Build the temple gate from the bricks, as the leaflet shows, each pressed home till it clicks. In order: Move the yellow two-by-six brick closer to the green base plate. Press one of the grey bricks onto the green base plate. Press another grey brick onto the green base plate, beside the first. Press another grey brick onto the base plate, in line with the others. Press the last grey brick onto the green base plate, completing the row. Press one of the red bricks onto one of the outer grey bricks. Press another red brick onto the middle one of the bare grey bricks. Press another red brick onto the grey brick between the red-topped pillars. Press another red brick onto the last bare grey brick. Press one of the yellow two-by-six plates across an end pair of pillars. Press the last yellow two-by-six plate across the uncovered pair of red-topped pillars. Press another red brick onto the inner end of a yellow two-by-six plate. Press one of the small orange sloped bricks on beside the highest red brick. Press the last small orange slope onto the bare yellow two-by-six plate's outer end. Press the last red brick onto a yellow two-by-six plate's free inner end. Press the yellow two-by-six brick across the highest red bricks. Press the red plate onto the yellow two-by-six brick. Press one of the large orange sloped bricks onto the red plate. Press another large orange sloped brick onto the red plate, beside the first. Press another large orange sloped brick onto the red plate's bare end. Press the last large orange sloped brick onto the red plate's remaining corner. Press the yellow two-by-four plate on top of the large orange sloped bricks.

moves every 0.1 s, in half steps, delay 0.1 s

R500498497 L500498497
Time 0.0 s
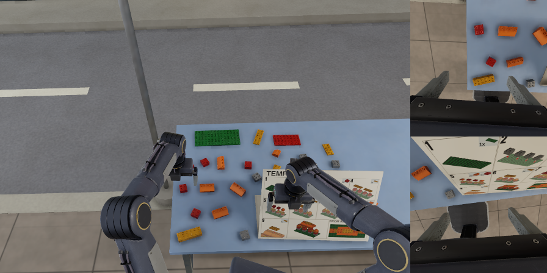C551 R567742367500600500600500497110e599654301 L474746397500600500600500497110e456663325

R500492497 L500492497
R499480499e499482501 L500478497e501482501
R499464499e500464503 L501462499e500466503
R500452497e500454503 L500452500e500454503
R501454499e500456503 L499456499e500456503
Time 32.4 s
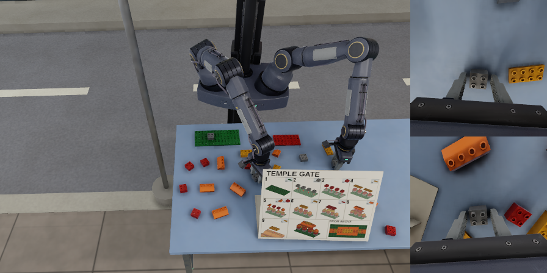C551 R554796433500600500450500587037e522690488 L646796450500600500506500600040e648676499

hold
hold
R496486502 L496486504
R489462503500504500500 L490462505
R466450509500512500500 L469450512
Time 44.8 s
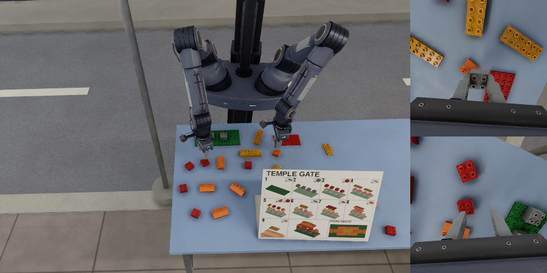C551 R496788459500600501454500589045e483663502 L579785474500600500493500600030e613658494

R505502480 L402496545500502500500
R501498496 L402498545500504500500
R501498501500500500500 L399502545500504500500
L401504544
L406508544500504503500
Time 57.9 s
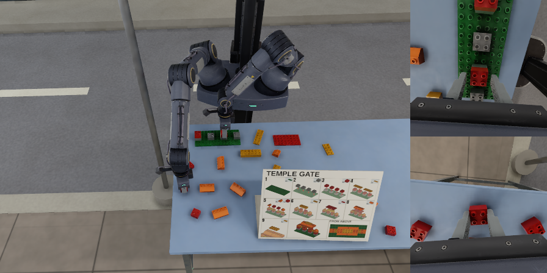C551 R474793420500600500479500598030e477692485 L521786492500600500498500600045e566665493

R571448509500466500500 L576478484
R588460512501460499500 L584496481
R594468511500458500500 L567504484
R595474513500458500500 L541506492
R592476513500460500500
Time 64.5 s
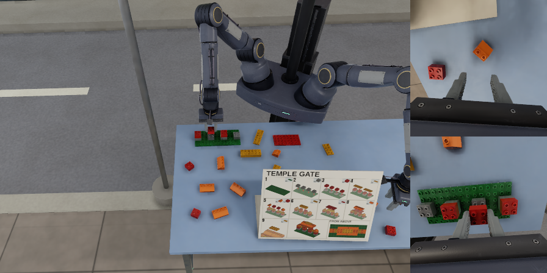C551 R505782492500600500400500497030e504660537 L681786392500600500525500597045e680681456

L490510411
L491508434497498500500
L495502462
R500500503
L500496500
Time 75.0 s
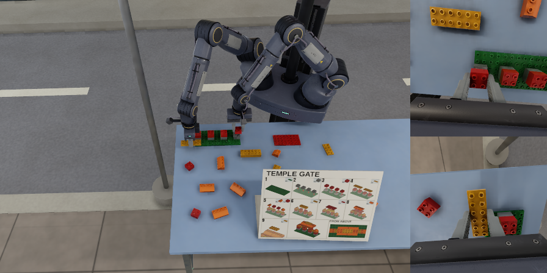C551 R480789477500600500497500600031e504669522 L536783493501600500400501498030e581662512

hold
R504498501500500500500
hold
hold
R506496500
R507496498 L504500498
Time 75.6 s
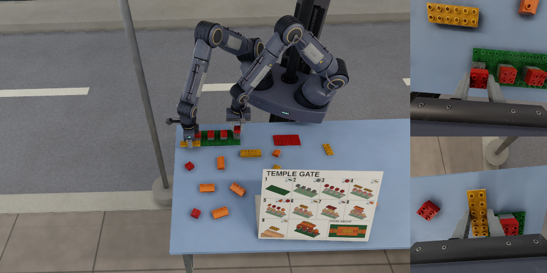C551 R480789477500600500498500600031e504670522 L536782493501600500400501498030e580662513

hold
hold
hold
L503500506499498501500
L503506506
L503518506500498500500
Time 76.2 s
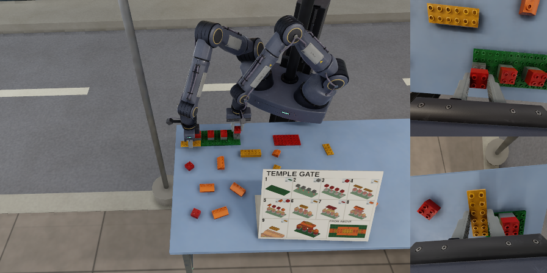C551 R480789477500600500497500600031e504670522 L536783493500600500400500497030e580662513

L503530503
L503528500
L503518500
L501516501
L501518501
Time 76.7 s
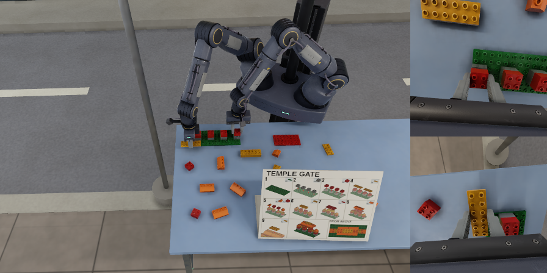C551 R480789477500600500497500600031e504670522 L536788494501600500400501496030e577666512

L501520501
L503522500
L503516500
L503508500
L503506500
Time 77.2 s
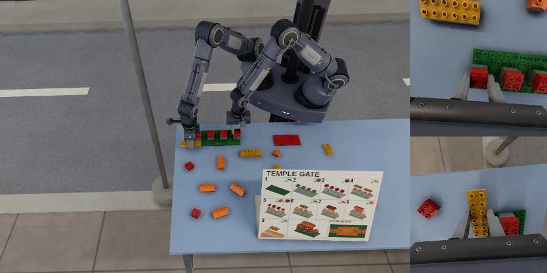C551 R480789477500600500497500600031e504670521 L536789494500600500400500496030e577666513

hold
hold
hold
L503502500
L503498500
L501496499
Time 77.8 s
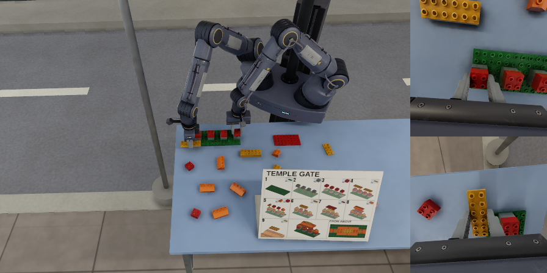C551 R480789477500600500497500600031e504670522 L536789494501600500400501496030e577666513

hold
L501500499
L503504500
L501510501
L501516501
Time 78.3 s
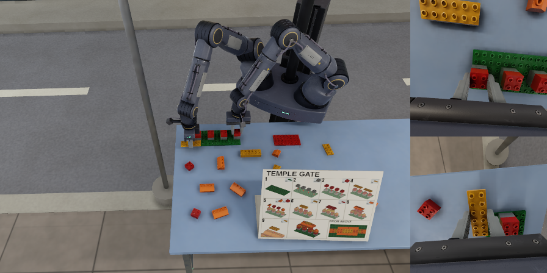C551 R480789477500600500497500600031e504670522 L536789493500600500400500496030e577666512

L501522501
L501524501
L501514501
L503500500
L503498500
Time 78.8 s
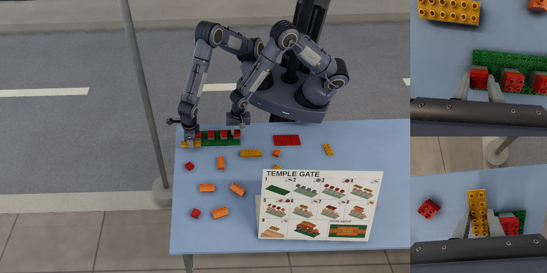C551 R480789477500600500497500600031e504670522 L536790493500600500400500496030e576667512

hold
L503498503
hold
hold
hold
L503498500500500500515
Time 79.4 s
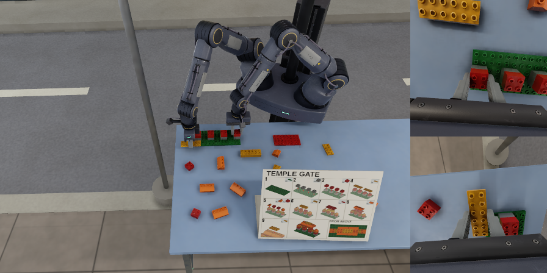C551 R480789477500600500497500600031e504670522 L536790493501600500400501496030e577667512

hold
hold
hold
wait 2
L503486500
L503458500499502501500
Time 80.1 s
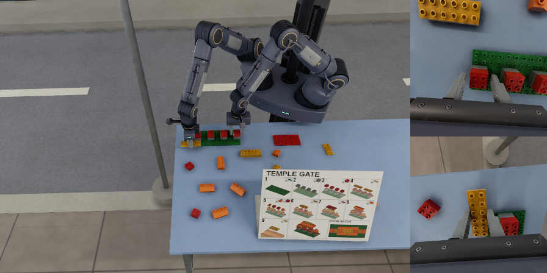C551 R480789477500600500497500600031e504670522 L536790493501600500400501496045e577667512

R509488508 L516446480499508501500
R523470519 L542460446500516500500
R542462537 L564482417501522499500
R562468556 L571500407500524500500
R567484563 L571510407500524500500
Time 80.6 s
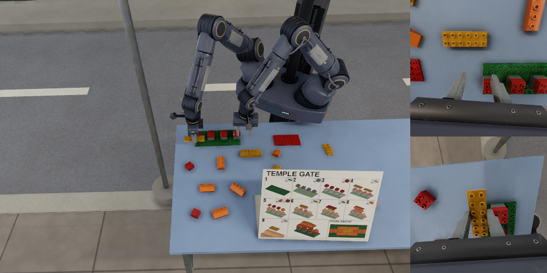C551 R486783482500600499497501600031e507664525 L545781481500600500400500509045e585659505

R561496555501498499500 L572516406500524500500
R542504537 L574516404500524500500
R519502518e502496507 L572516406500524500500
Re496500504 L572516406500526500500
L568514410500524500500
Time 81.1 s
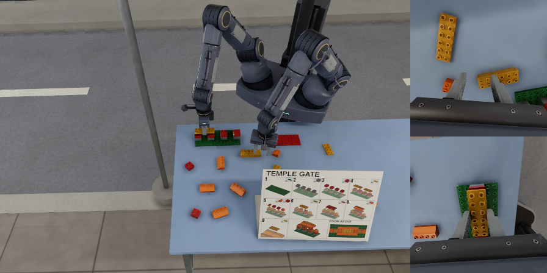C551 R497783492500600500497500600031e512657530 L563785456500600501405500530045e595660484

L561512420497522500500
L553512432497518500500
L534506455500512500500
L515502481500504500500
hold
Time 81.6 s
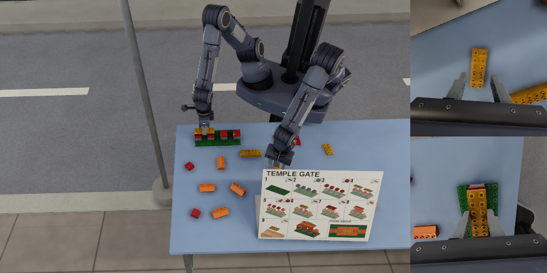C551 R497783492500600500497500600031e511657531 L576788439500600501411500545045e605663469

hold
L501498501
hold
L501502501
R501504501 L500522500
R501510501 L500540500
R500512500 L501544501
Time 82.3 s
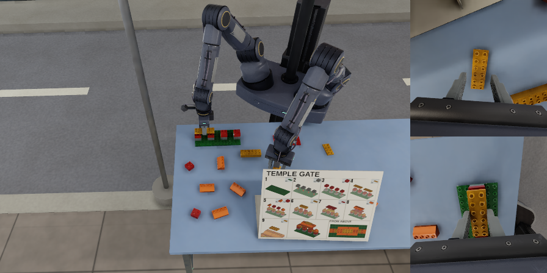C551 R497783492500600500497500600031e511658531 L576790439500600500411500545045e604664468

R500512500 L500536503
R501516501 L500520503
R501520501
R501528501
R501532501
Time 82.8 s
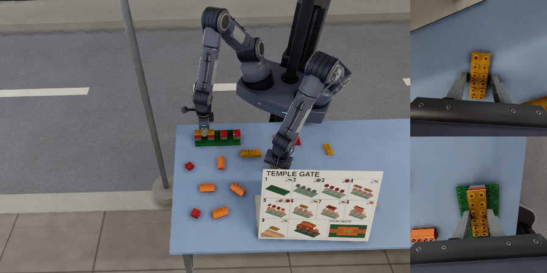C551 R496785492500600500497500600031e511659529 L576798439500600500411500545045e601669465

R501520501
R503504503
R503500503
hold
hold
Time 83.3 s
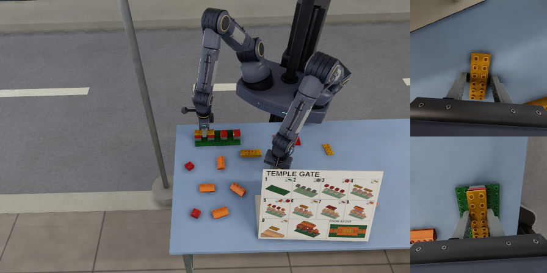C551 R496787492500600500497500600031e511660528 L576798439500600500411500545045e601670465

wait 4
R501498501
hold
R500496503
hold
R500500503
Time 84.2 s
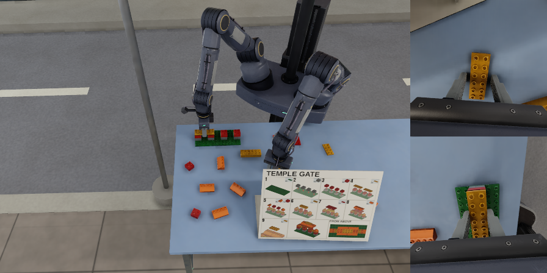C551 R496786492500600500497500600031e510660528 L576798439500600500411500545045e601669465

R501506501
R501512501
R501520501
R501526501
R501526501500500500500
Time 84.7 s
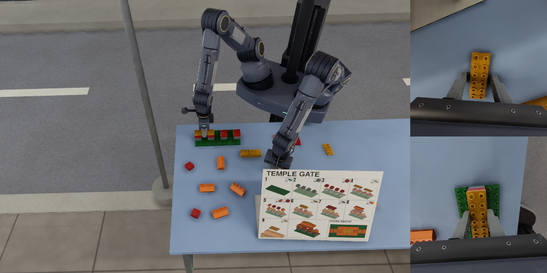C551 R496788492500600500497500600031e510660528 L576798439500600500411500545045e601669465

R501514501
R501504501
R501502501 L499498501
hold
hold
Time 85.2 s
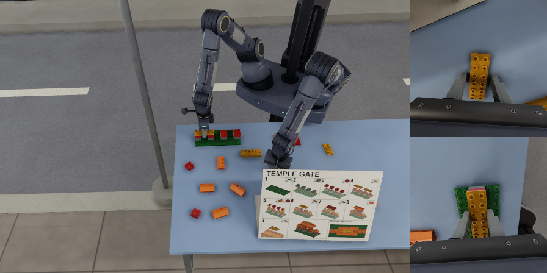C551 R496788492500600500497500600031e510660527 L575798439500600500411500545045e601670465

hold
R501502501500500500515 L501498501500500500460
L501500501500500500460
L501500501500500500460
L501500501500500500463
hold
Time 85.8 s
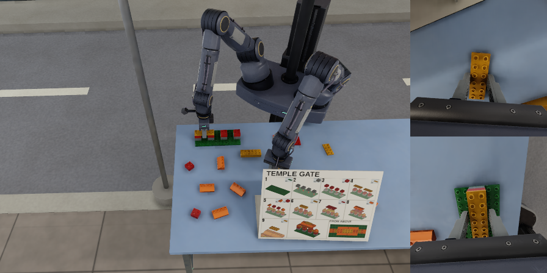C551 R496788492500600500497500600045e510661527 L575798439500600500411500545031e601669466

hold
R501494501 L501494501
R500472500500498500500 L499476504500504500500
R498452493500494500500 L493454510500512500500
R488454464500480500500 L477448530500522500500
R475476433500468500500 L459456549500532500500
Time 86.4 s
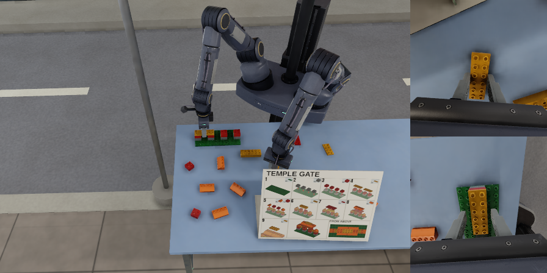C551 R496783491500600500495500600046e511658530 L575793440500600500412500548031e602666468

R466500416500462500500 L445468561500536500500
R465514412500460500500 L443476567500538500500
R466520413500460500500 L444480568500538500500
R468520415499460501500 L444482568500538500500
R468520415499460501500 L441484568500536500500
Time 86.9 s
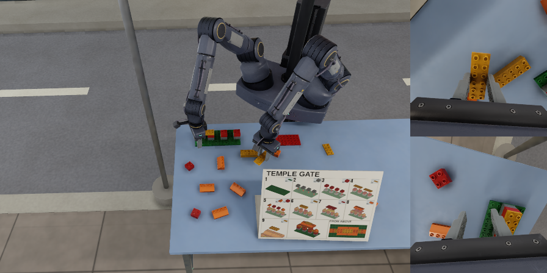C551 R488783471501600500463500593046e506668522 L562785455500600500431500573031e599661477

R468522415499462501500 L440486570500538500500
R471520426500466500500 L441488568500538500500
R477514440499472501500 L441490571501538501500
R488506466499484501500 L443492570501536501500
L443494570500536500500
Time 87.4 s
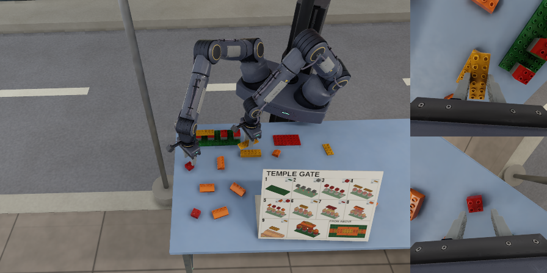C551 R480788451500600501436500577046e502684511 L546781473500600500459500591031e592661486

L443498567500536500500
L444504568500538500500
L449506559501534501500
L462506546500524503500
R503498500 L479504525499514501500
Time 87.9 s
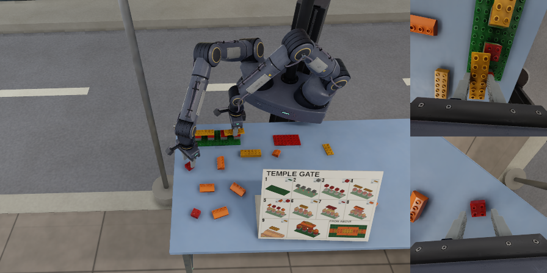C551 R479789450500600500434500575046e502686510 L531782490501600500491500600031e584665492

L496502510
L501498501
hold
hold
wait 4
R503516500e490518499 L503506500
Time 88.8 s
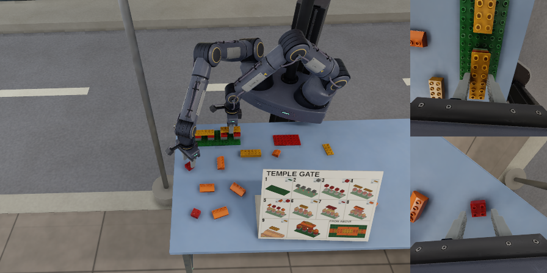C551 R479789449500600500434500575046e502686510 L528782493500600500497500600031e582666494

R503534500e489528495 L506512500
R501538501e493528490 L503516500
R503528500e498520490 L503514500
R503514500 L503516500
L504520501
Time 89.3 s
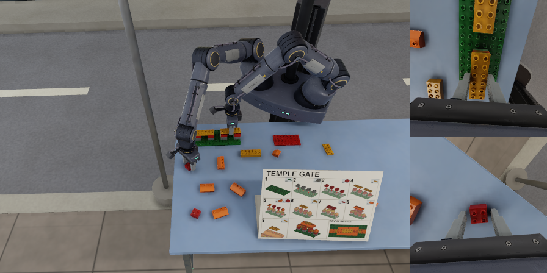C551 R479795449500600500434500575046e501690509 L528785493500600500497500600031e580668494

L503526500
L503528500
L503514500
L503504500
L504502501
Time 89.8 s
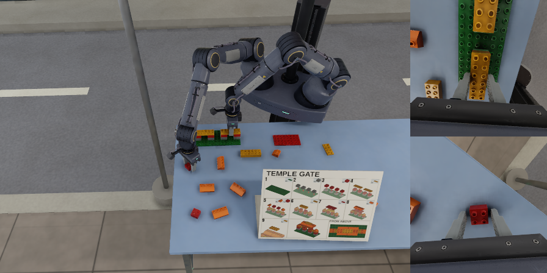C551 R479796449500600500434500575046e501691509 L528787493500600499497500600031e580669494

hold
hold
hold
R501498501500500500460 L504502501501500499515
R501498501500500500460
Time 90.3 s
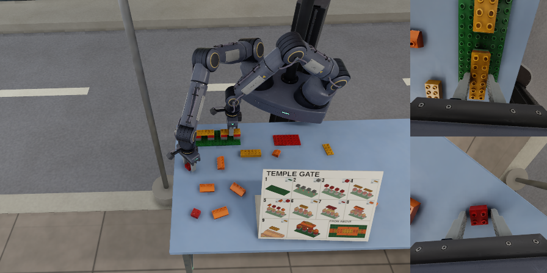C551 R479796449500600500434500575046e501691509 L528787493500600500497500600031e580668494

R501498501500500500460
L504502501500500500500
R504498501500500500460
L501498501
R504494501 L501494501
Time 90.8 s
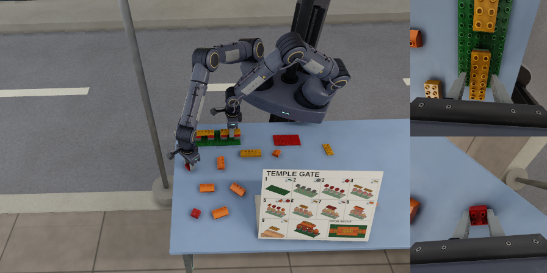C551 R479796449500600500434500575030e501691509 L529787493500600500497500600046e580669493

R504474504500494500500 L506474500500496500500
R507452513500486500500 L515452495501492501500
R519442532500476500500 L548452482501480501500
R531446551500466500500 L581468467503468503500
R539456564500460500500 L602488456504462501500
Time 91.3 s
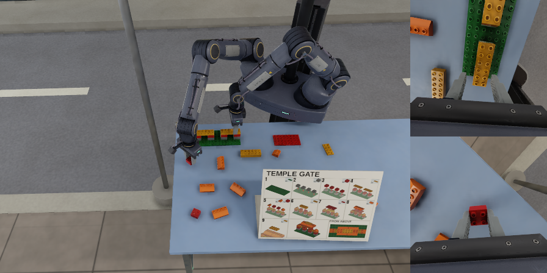C551 R482787454500600500425500567030e501684513 L535779491499600501487499599046e585663493

R543464568500458500500 L608498453504460501500
R543472571500460500500 L605504456504462501500
R543476574500462500500 L605506456504462501500
R545482575501460499500 L608506456504462501500
R545488575501460499500 L609506454504460501500
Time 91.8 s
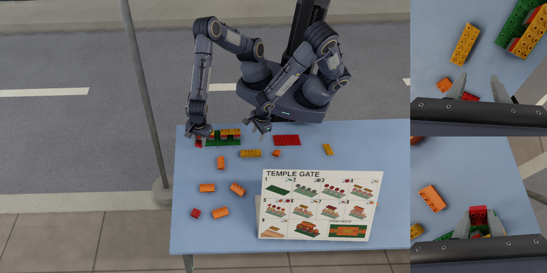C551 R492779472500600499406500535030e502668527 L561779479497600504454495589046e601654486

R545496572500460500500 L606506454506462500500
R543500571500462500500 L603506455504462498500
R539504567501464501500 L605506456504462498500
R533506558501470501500 L606506457506460500500
R522504535501482499500 L608506456506462500500
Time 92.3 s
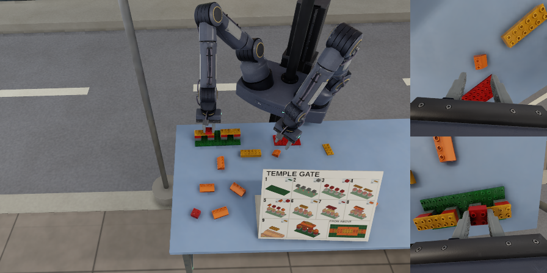C551 R503779490500600500400500502030e504659537 L589781467495600507426491567046e618651478

L603506455504462498500
R501500501 L603506455506462497500
L605506456507462498500
L606506454507462498500
L605504456506462497500
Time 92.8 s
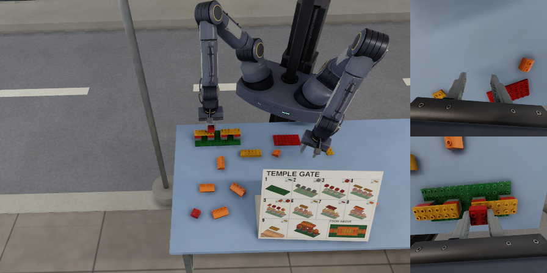C551 R505780492501600500400501497030e504658539 L616783455492599511408489537046e637652471

L605504456506462497500
L603506457506462497500
L603506455507462498500
L603506452507462498500
L603506449507462496500
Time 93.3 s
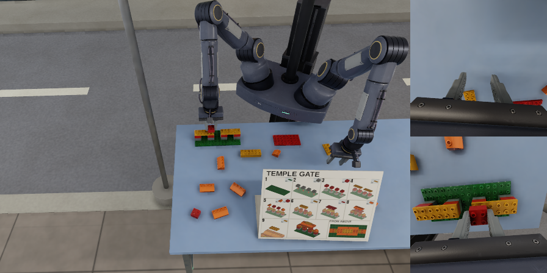C551 R505780492501600500400501497030e504658539 L642785443489599514401489503046e652655467

L599506445507462496500
L591506435507462496500
L586508427507460496500
L572508414507460496500
L557508405508462497500
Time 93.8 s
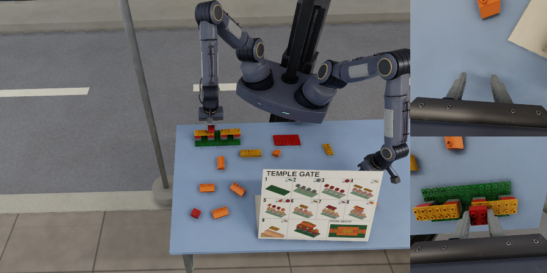C551 R505780492501600500400501497030e504658539 L666787426488598516405493468046e660663460

L535506399508464497500
L518506399507464496500
L500502415504470496500
L490500438504478496500
L488498466501488499500
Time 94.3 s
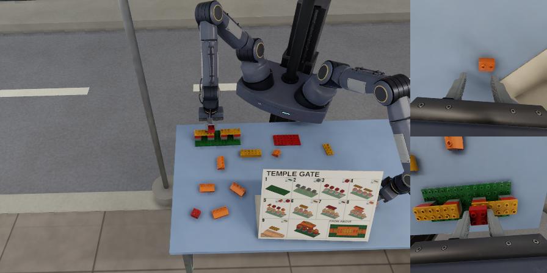C551 R505780492501600500400501497030e504658539 L672788401485597519419499441046e659680447

hold
hold
hold
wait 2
R497500503
R496500504
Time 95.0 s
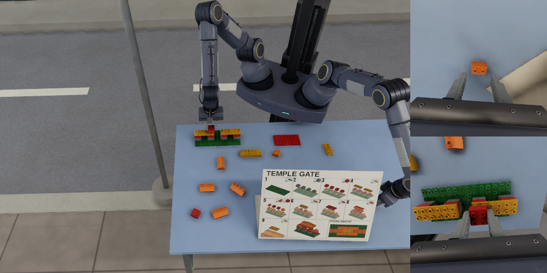C551 R505780492501600500400501497030e504658539 L671788399485597519421500439046e658683445

hold
hold
hold
R500504500 L497518503
R500510500 L496536504
R500512500 L496540504501498499500
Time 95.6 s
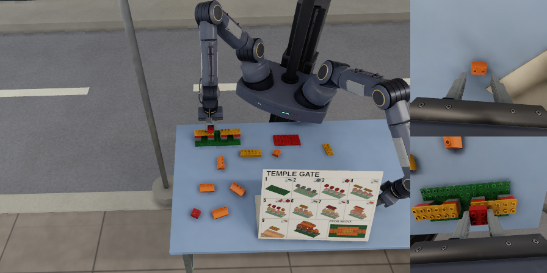C551 R504780492501600500400501497030e504659539 L671789399485597519421500439046e658684445

R499512501 L500530503
R500514503 L500516503
R500518503
R500522503
R500524503499500499500
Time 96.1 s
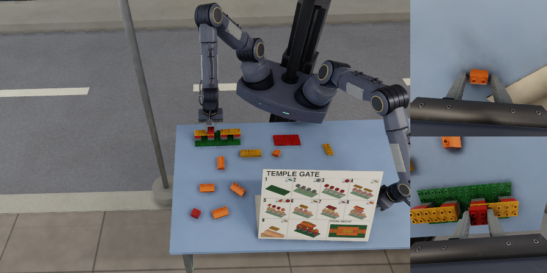C551 R504782492500600501400500497030e503660537 L671796399485597520422501438046e658688443

R500510503
R499502504
R499500504
hold
R500500503
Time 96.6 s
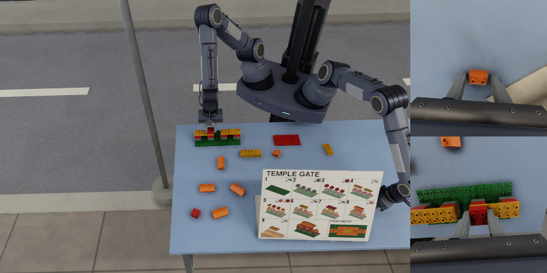C551 R504783492500600500400500497030e503660537 L670797399485597520422501438046e658688443

hold
R500500503500500500515 L500498503499500501460
L500498503499500501460
L501498501499500499460
L500498500499500499460
L499498501500500500500
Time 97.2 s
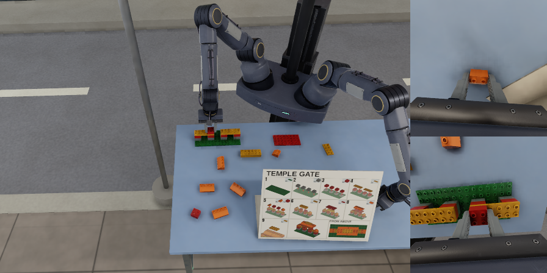C551 R504783492500600500400500497031e503660537 L671796399485597519422500438031e658688443

hold
R501494501 L500494503
R501474501 L503474506499504499500
R507454498500496500500 L507454513496508499500
R537456490500484500500 L522450540493514499500
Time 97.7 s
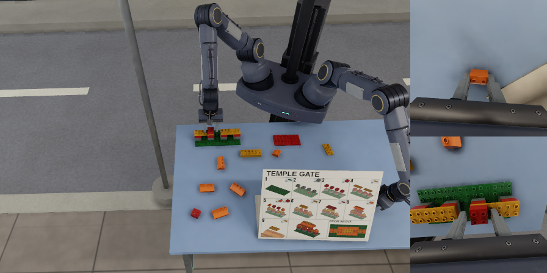C551 R504782492500600500400500497045e504659538 L671795399486597519421500439031e658686444

R569472480500472500500 L536462573493520499500
R595492472500464500500e520502470 L528478593490526499500
R600508470500464500500 L504488592489526498500
R601518469500464500500 L458490571489526495500
R601520469499464499500 L419490542489528495500
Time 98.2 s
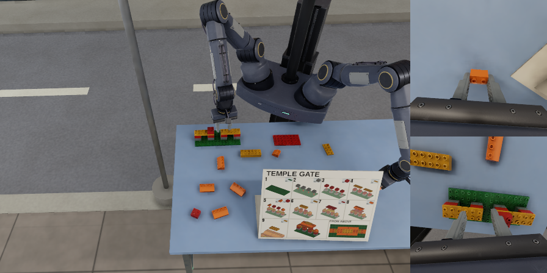C551 R522776486500600501404500473045e509657535 L676787416490599513411497454031e661669456

R604522469499462499500 L393492520489528495500
R600520470499464499500 L390492509491526495500
R601520469500464500500 L390494503491526495500
R600518470500464500500 L398496500490524496500
R604520469500462500500 L414496501490520496500
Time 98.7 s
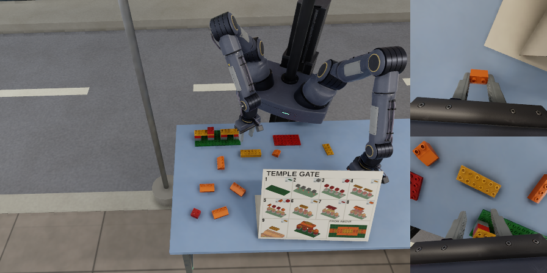C551 R548782478500600500417500444045e519662518 L651785422497600505403498477031e649660461

R602520470499464499500 L435496502493516496500
R597518470499466499500 L463498501
R593516472499466499500
R580514476500470500500
R559512484500480500500
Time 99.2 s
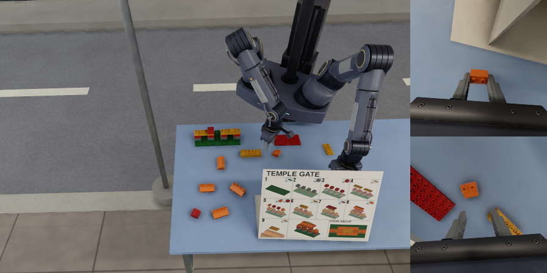C551 R574787469500600500440500420045e534670503 L637785421500600500401500488031e641659462

R532506492499488499500
R510502498499496499500
hold
hold
R499518501
